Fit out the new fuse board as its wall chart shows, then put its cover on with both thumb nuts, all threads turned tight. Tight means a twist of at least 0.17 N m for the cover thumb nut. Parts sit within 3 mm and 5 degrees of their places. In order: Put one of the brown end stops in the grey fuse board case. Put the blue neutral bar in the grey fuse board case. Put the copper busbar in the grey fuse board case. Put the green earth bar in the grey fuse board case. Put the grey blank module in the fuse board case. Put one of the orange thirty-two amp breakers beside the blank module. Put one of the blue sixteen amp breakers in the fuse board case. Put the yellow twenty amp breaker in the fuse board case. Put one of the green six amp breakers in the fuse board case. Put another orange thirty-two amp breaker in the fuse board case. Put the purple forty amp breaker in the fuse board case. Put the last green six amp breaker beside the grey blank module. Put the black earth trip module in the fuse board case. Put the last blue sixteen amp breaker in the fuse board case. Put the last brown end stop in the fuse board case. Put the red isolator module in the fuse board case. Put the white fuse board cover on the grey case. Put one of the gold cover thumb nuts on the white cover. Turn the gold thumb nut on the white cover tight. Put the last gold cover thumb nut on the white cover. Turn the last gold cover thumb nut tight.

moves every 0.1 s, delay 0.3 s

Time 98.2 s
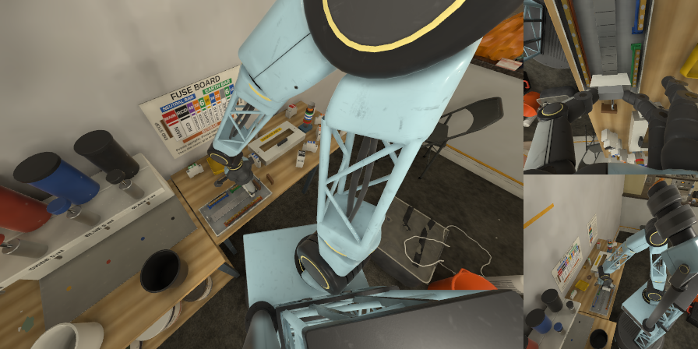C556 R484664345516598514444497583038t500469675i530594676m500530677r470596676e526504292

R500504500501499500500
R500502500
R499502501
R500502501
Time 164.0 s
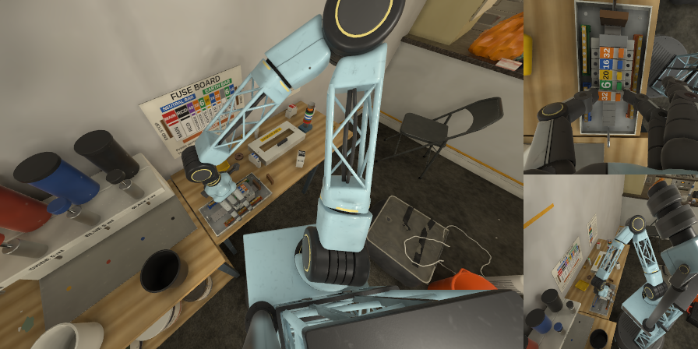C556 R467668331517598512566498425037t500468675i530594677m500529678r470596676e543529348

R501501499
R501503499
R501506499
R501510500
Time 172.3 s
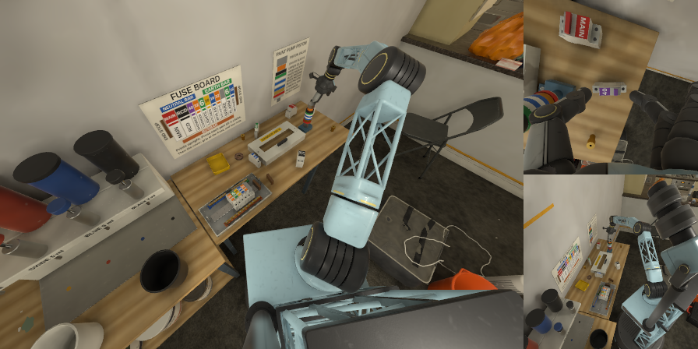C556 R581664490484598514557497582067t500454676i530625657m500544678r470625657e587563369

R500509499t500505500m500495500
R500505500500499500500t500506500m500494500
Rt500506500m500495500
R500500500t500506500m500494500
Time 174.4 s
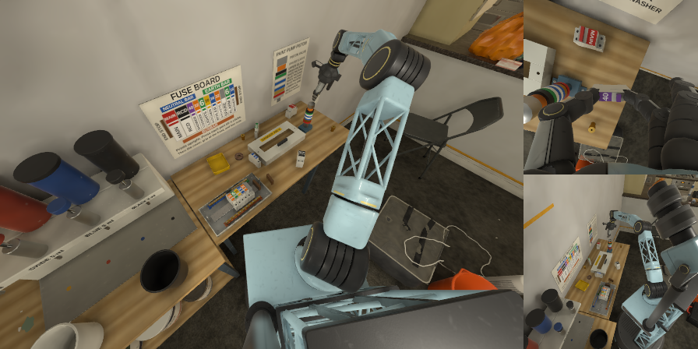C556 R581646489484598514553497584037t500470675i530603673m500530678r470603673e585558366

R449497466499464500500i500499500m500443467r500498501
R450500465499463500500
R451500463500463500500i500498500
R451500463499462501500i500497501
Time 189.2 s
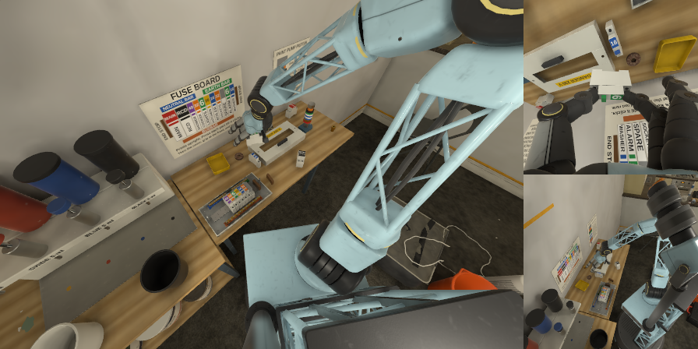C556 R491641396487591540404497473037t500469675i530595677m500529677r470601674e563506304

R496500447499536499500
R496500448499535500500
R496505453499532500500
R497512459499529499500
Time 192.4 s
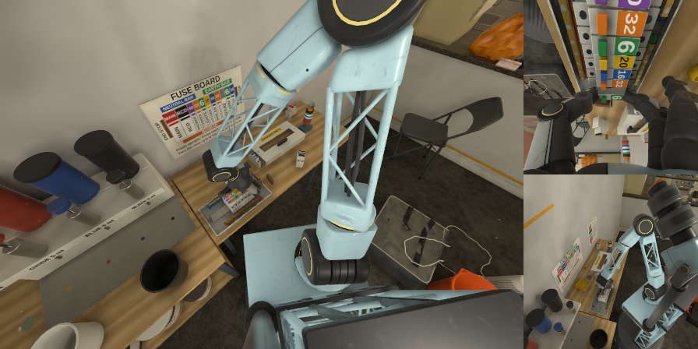C556 R487670348529591530433496574037t500469675i530595677m500530677r470601674e535514325

hold
R501507501500501500500
R500502500
R500499500499501500500
R500498499
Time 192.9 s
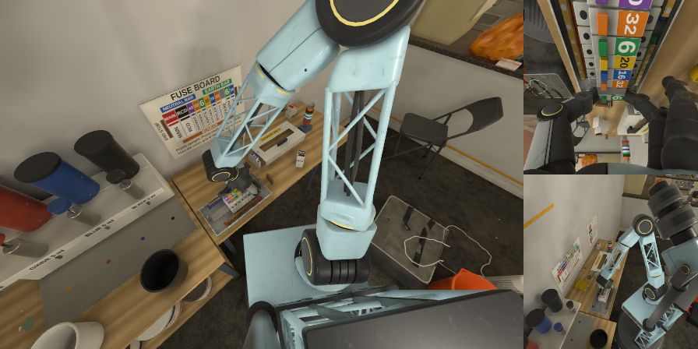C556 R487670348529591530433497574037t500469674i530595677m500530677r470601674e534514326

R500497499499500499500
hold
R501497500
hold
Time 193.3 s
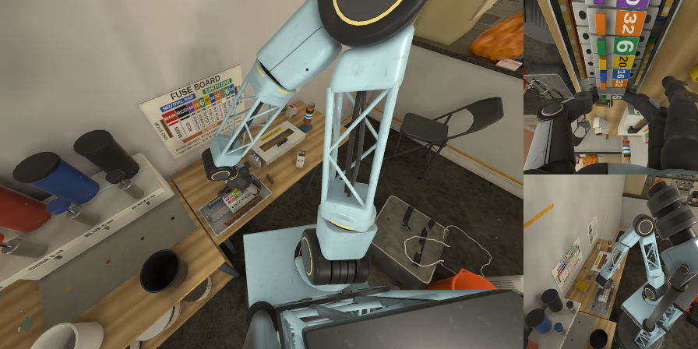C557 R487670348529591529434497575037t500469675i530595677m500529677r470601674e535514324

hold
hold
R500498499t500520494m500469489
Rt500501500m500499500
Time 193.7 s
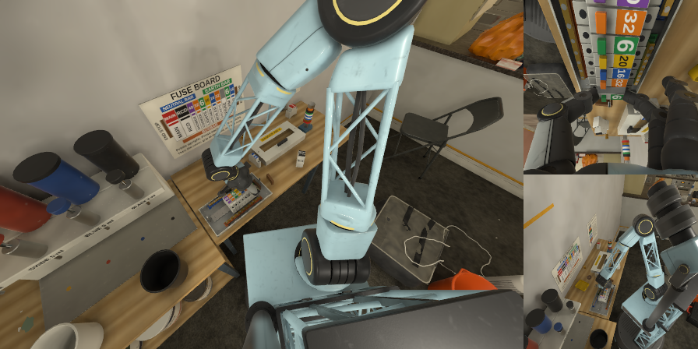C557 R487670348530591530433498575037t500469675i530595677m500529677r470601674e535514324

Rt500499500m500500501
Rm500500499
Rt500500499m500499499
R501499500t500499499m500499499
R503494502500501500500t500495500i500502499m500503500r500502499
R508489505499503501500t500490501i500516491m500508500r500512492
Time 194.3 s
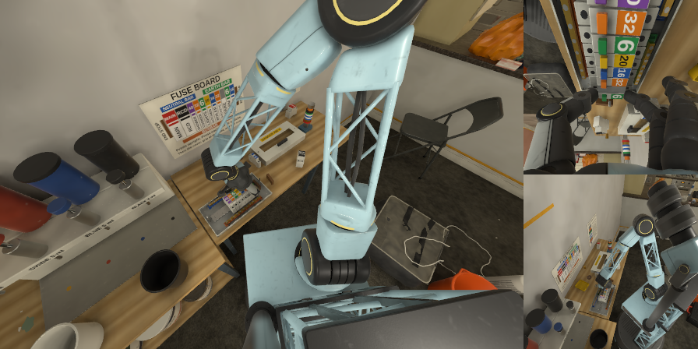C556 R487669348530591529434498575043t500467675i530595677m500533678r470601674e535514324

R521487514498509503500t500488501i500519489m500512500r500517488e514486470
R534489525496514506500t500492501i500519488m500509500r500517488e512483460
R544493533496518508500i500515489m500504500r500512490e509484460
R549496537496520509500t500498500i500511491r500507494e506489470
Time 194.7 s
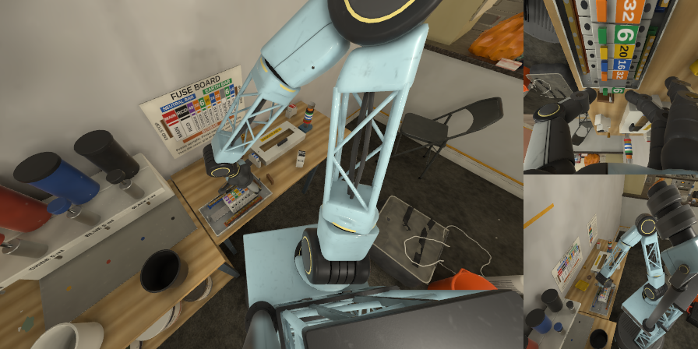C556 R489666349530591527436498577053t500461675i530603672m500537678r470607670e537512321

R551498538496520509500i500508494r500503497e510495484
R551498537497520509500r500505496
R552499538498520509500
R553500537498521509500r500505496
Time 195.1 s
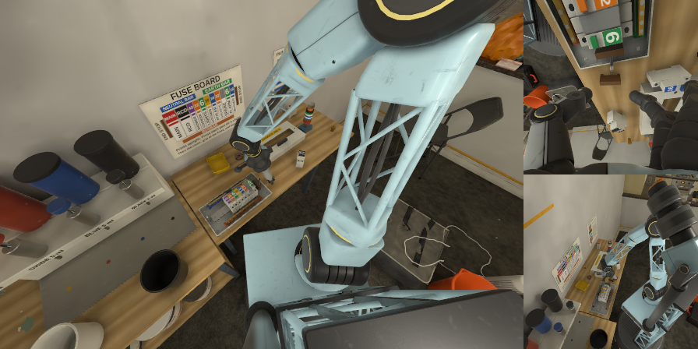C556 R507664363525596514458498591065t500455676i530621660m500544678r470619662e541506307

R553500538499521510500r500502498
R553499537500521510500
R550499534501519509500r500501499
R544500531502517508500
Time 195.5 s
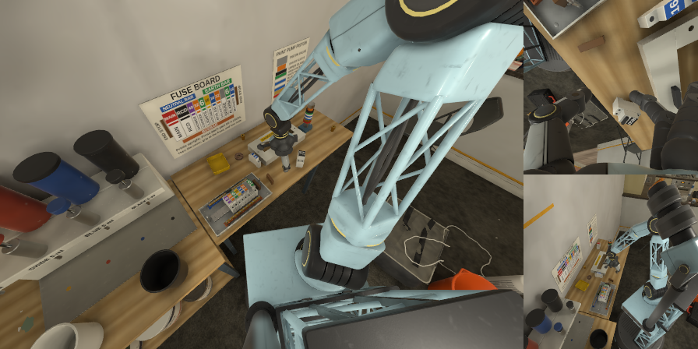C556 R528664378514599504487498599066t500454676i530624657m500544678r470625657e550506308

R531501522501513505500
R519500513501508503500e515504505
R508500506501503501500
R504500503501501500500
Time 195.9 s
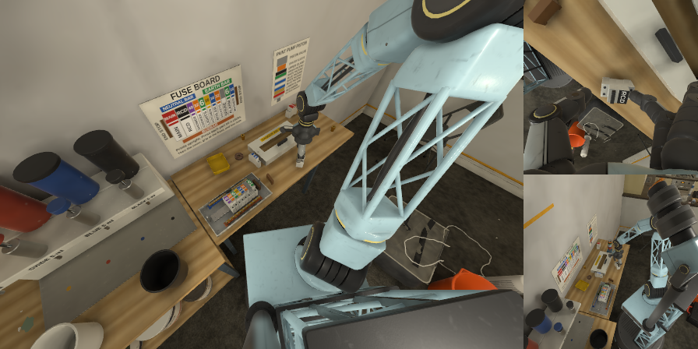C556 R548664392502600502514498599066t500454676i530624657m500544678r470623658e562509313

hold
hold
R500499499
hold
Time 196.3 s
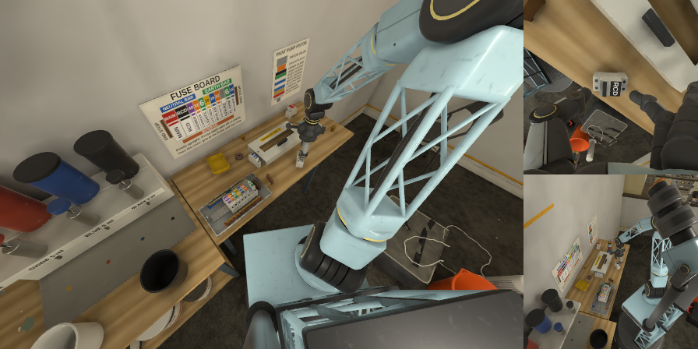C556 R551664395500600503519497598066t500454676i530624657m500544678r470623658e566511315

R500501500t500501500m500499500
R500507500t500505500m500495500
R500513500500501500500
R501516499t500505500m500495500
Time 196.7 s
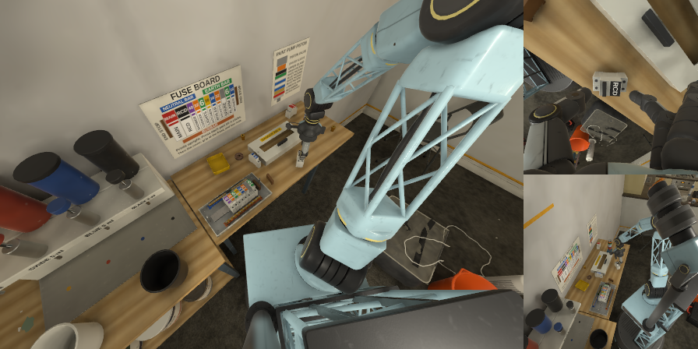C556 R551664395500600503519497598066t500454676i530624657m500544678r470623658e566510315

R500515499t500505500m500495500
R500510499t500505500m500495500
R500505500t500505500m500495500
R501502500t500505500m500495500
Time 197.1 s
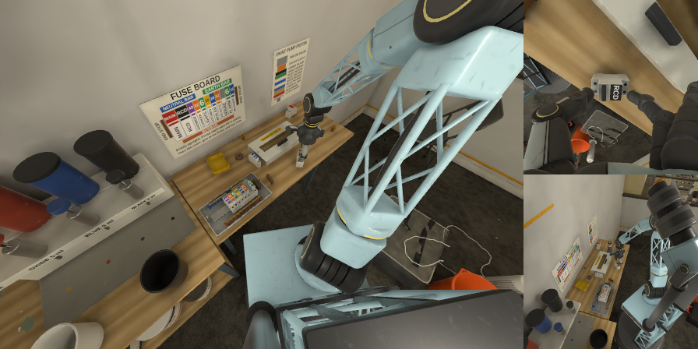C556 R552669394500600503520497598057t500459676i530624657m500539678r470623658e567512318

Rt500505500m500495500
R500500500t500505500m500495500
Rt500505500m500499500
Rt500506499m500491498r500501499
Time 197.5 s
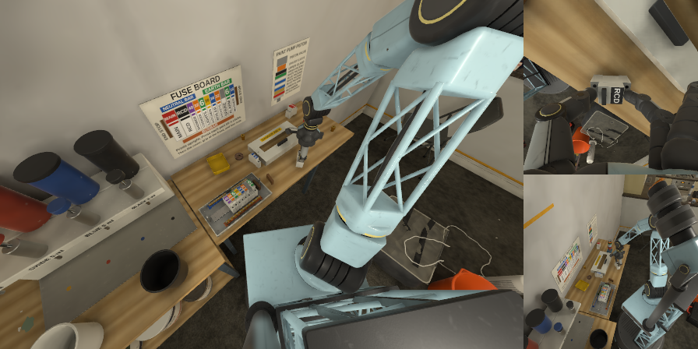C556 R552671394500600503519497598045t500464676i530624657m500533678r470623658e567513320

Rt500520493i500497503m500468488r500498502
Rt500533486i500493506m500449474r500494505
Rt500538482i500492507m500445468r500492507
R500499500t500539482i500490508m500444468r500491507
R500493500i500492506r500492506
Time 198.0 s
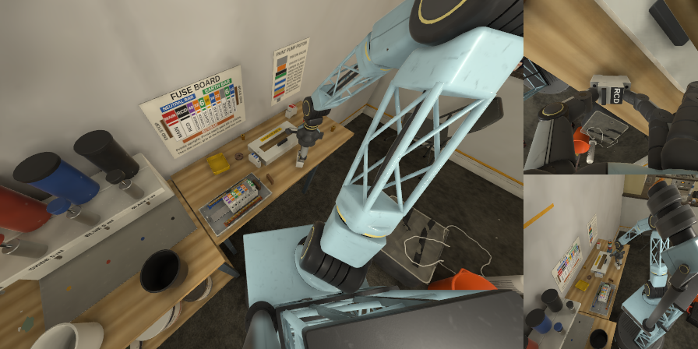C556 R551671394500600503519497598039t500468676i530623658m500530678r470622660e567513320

R500484500t500537483r500494504
R500468500i500496503
R500454500
R500445500i500498501r500502499
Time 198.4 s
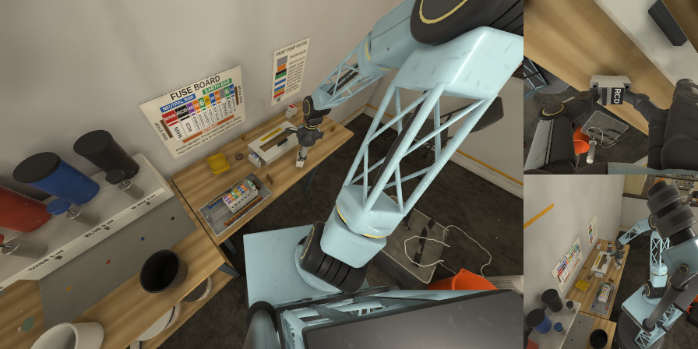C557 R551669394500600503519497598037t500469675i530612668m500530678r470610669e567513319

R499443499
R490448493499497501500
R479456485499494501500
R464473474500491500500
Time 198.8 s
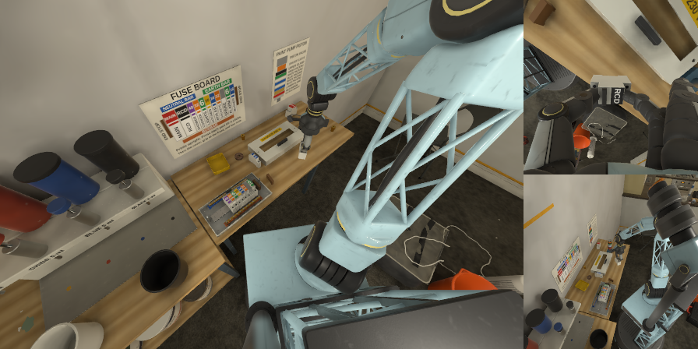C556 R552651394501600503519497598037t500469675i530607671m500530678r470605672e563507307

R453490464500488500500
R447499459500485500500
R447500459499485500500
R447499459499485500500
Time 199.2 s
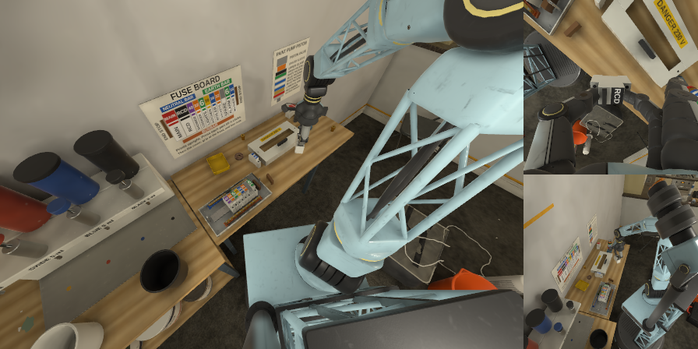C556 R541636386500600503510497599037t500469675i530603673m500530678r470607671e554502291

R446500460499485501500
R446500459500485501500
R447500459500485501500
R447499459500485501500e486501474
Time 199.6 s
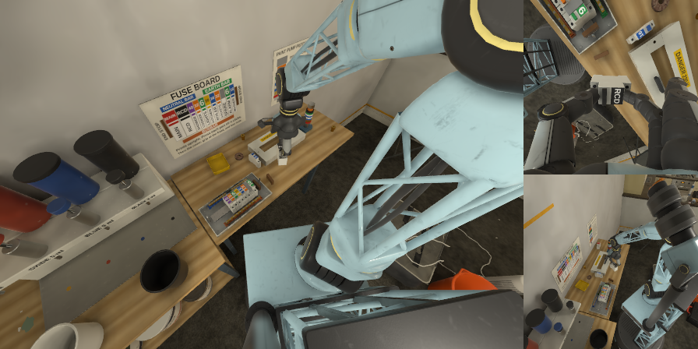C557 R519636369500600503488497599037t500469675i530603673m500530678r470607671e544500277

R446499460499485501500e489502478
R446500460499486501500e492502483
R446500459499486501500
R446499459499485501500
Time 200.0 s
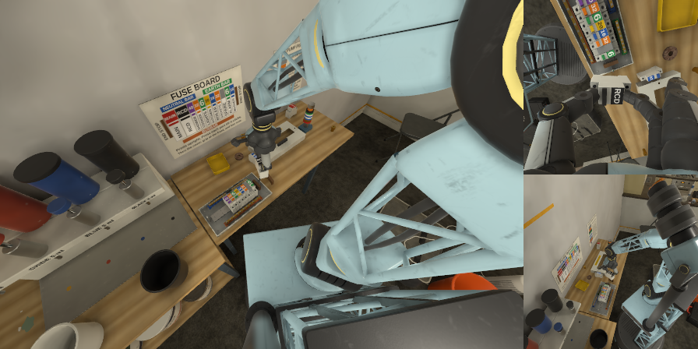C556 R497636352499600504467496594037t500469675i530603673m500530678r470607671e538500265

R446500459499485501500
R447502461499485501500
R450506463500486501500
R466515475499491501500
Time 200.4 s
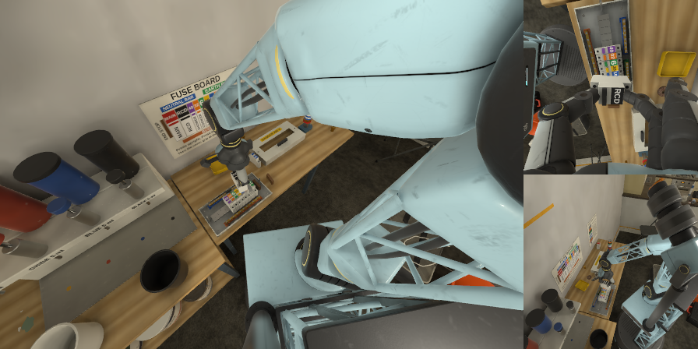C556 R475636335499600503448497586037t500469675i530603673m500530678r470607671e535501259

R483524488499496501500
R494529497499498501500
R497533498e504508562
R498536499
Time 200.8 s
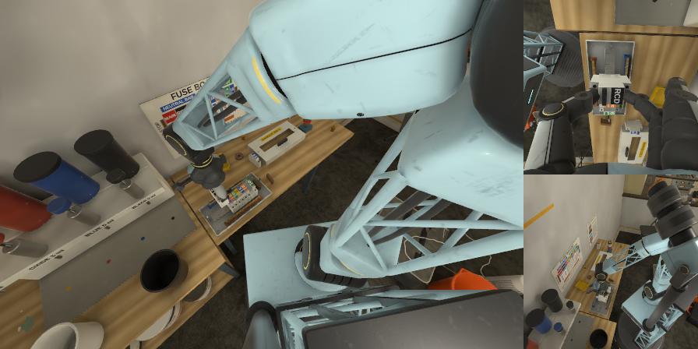C556 R459640322499600503435497576037t500469675i530603673m500530678r470607671e537500270

R499538500
R500536499
R500528499
R500518500
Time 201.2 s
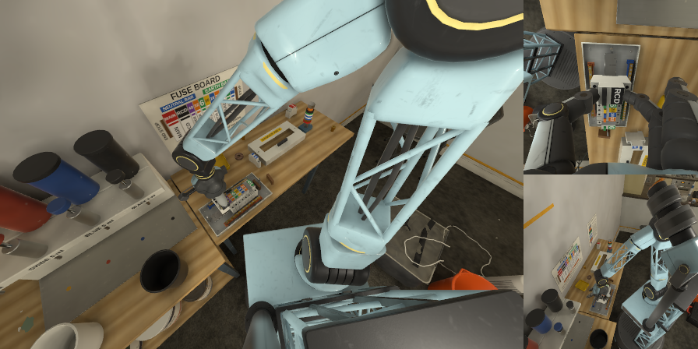C557 R458654322499600502434497575037t500469675i530603673m500530678r470607671e538503294

R500509500
R500504500
hold
hold
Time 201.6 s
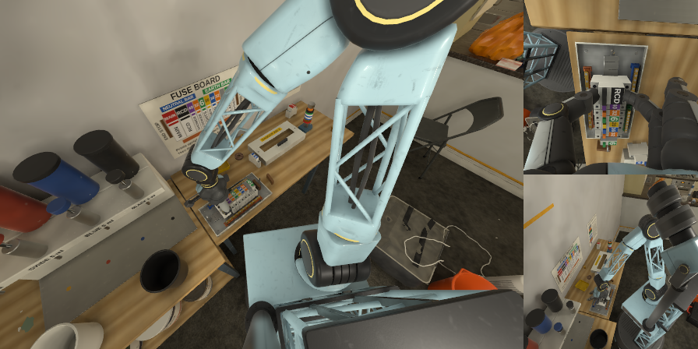C557 R457665321498600502434497575037t500469675i530603673m500530678r470607671e533507308

hold
R504501503501500501500
R507503505
R506504504
R503504502
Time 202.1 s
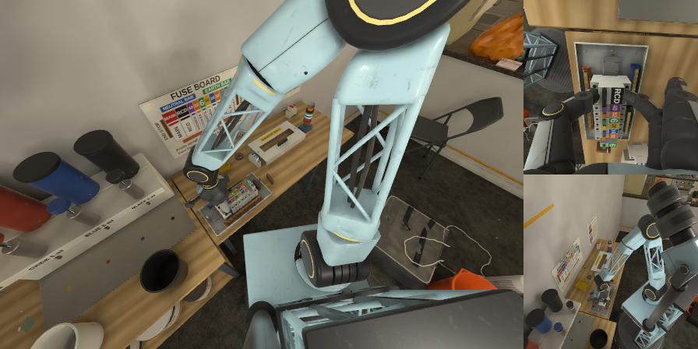C556 R458666322498600503434497575037t500469675i530603673m500530678r470607671e532508309

R500503500
R500502500
R500502500
hold
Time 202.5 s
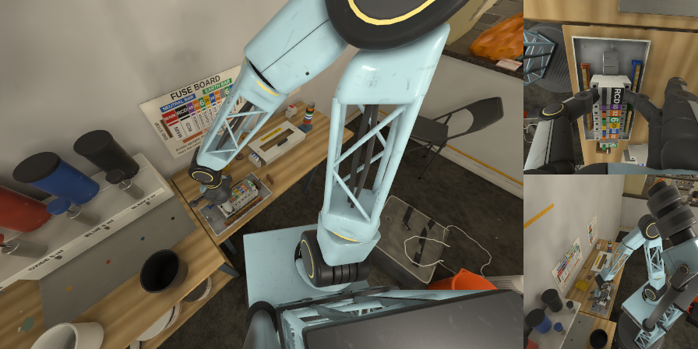C556 R459668323497600503434496575037t500469675i530603673m500530678r470607671e532508309

R499502501
R499503501
R500507501
R500511500
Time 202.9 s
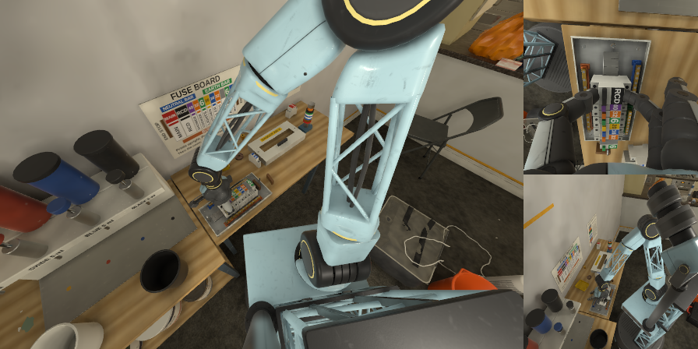C556 R459668323497600503434496575037t500470675i530603673m500530678r470607671e532508310

R500513500
R500513501
hold
hold
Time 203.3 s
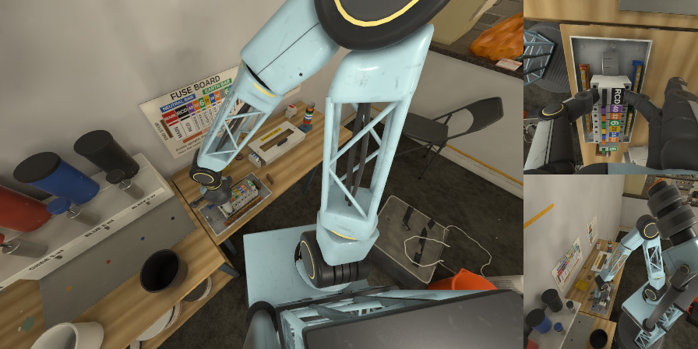C556 R459670323497600503434496575037t500470674i530603673m500530677r470607671e530509311

hold
R500507501
R500501500499500499500
R500499500e503502506
R500498500e503501505
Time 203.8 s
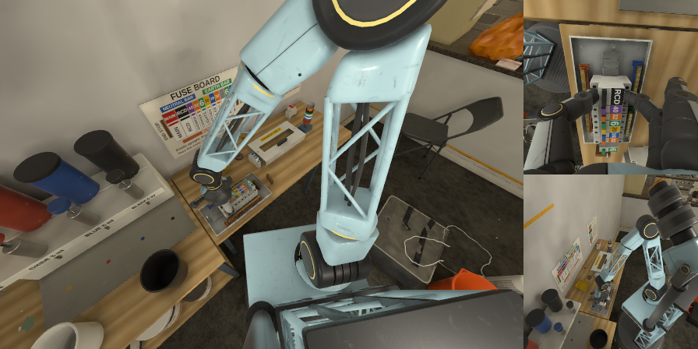C556 R459670324497600504434495575037t500469674i530603673m500530677r470607671e529509312

R500497500e502500502
R500497499e501499499
Re501499499
hold
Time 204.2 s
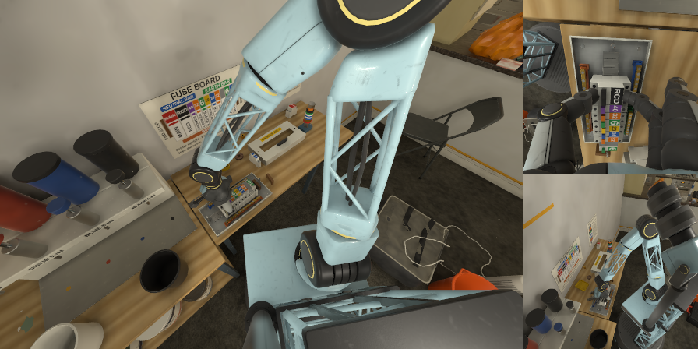C557 R459669323498600503434496575037t500469674i530603673m500529677r470607671e531509312

hold
R501498500t500520494i500503499m500469489
R501498500499499500500t500501500i500501500m500499500r500501500
R500498500499500500500t500499500m500500501
Rm500500499
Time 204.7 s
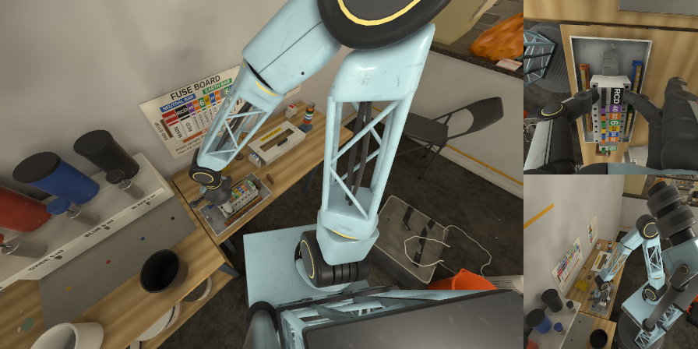C557 R459669323498600503434496575037t500469675i530603673m500529677r470607671e531509312

Rt500500499m500499499
R501498500t500500499i500502499m500500499
R501492500t500495500i500505497m500505500r500502499
R502485502t500490500i500509494m500510500r500510493
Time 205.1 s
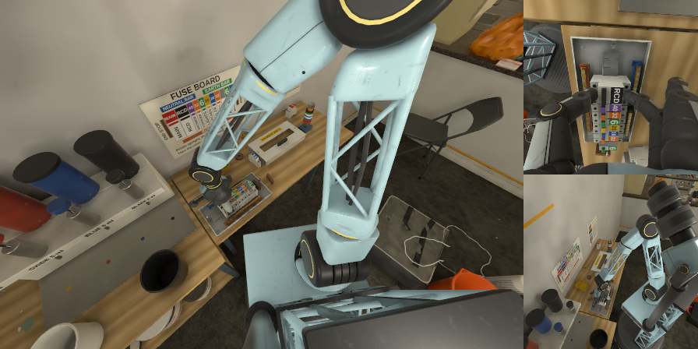C556 R459669323498600502434497575043t500466675i530603674m500532678r470607671e532509312

R507478515501500499500t500488501i500515489m500512500r500512491
R514475531502500498500t500492501i500510492m500508500r500507494
R521479545502499497500i500507495r500505496
R525488553503498496500i500511491m500501500r500505496
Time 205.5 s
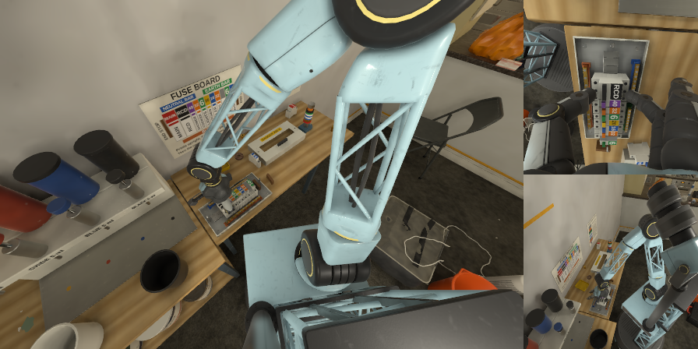C556 R460665324498600502434497575054t500460675i530608670m500538678r470613667e534508310

R527495558503498495500r500506495
R527498559504499495500r500505496
R528500560504499496500r500505496e510508522
R528501560505499496500e510509524
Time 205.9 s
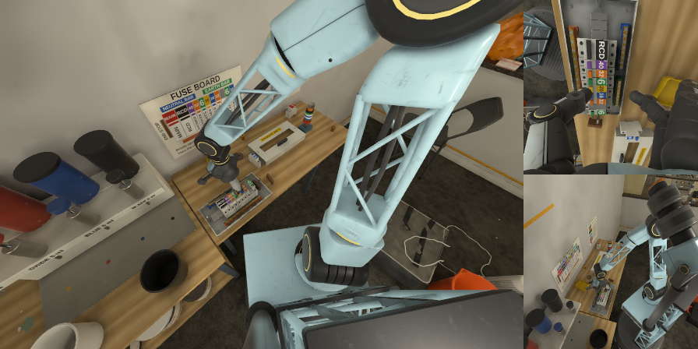C556 R468657343502600506433497574066t500455676i530619662m500544678r470618663e541506305

R528502559505498496500i500501499r500505496
R526503557505498496500
R524507552504499496500
R520511545504499496500
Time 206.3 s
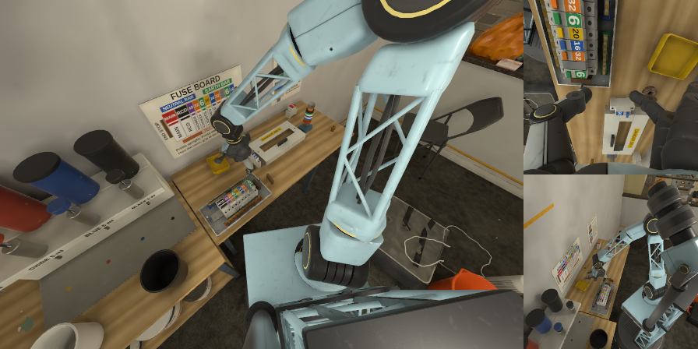C557 R480657368507599510432497573066t500455676i530624658m500544678r470621660e545509314

R513513529
R505512513
R501509504
R500505502
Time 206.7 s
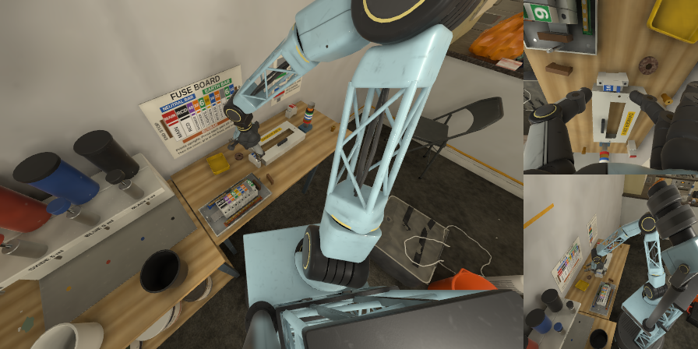C557 R489660388512598515430498571066t500455676i530623658m500544678r470625657e548513324

hold
hold
hold
hold
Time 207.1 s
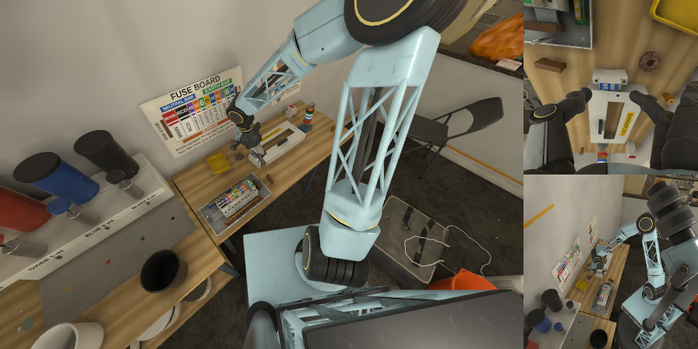C556 R490664391512598516430497571066t500455676i530623658m500544678r470625657e547515328

hold
Re490497494
Re485495491
Re484495490
Re487497492
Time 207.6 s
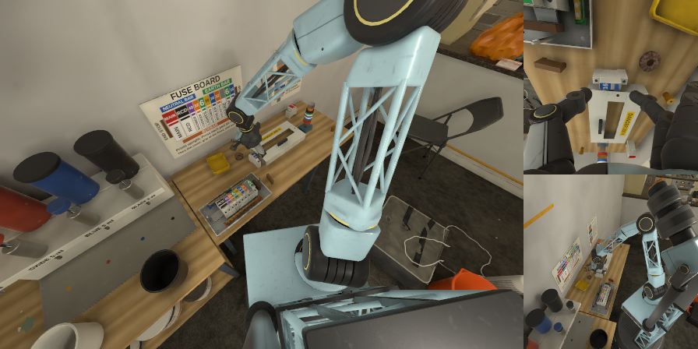C556 R490664390512598516430497571066t500455676i530623658m500544678r470625657e547515328

Re487497492
R500500500e487497492
Re487497493
Re488498493
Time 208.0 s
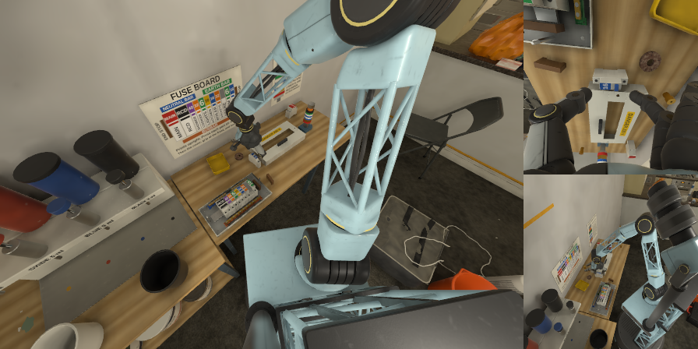C556 R490664390512598516430497571066t500455676i530623658m500544678r470625657e541513325

Re488498493
Re488498493
hold
hold
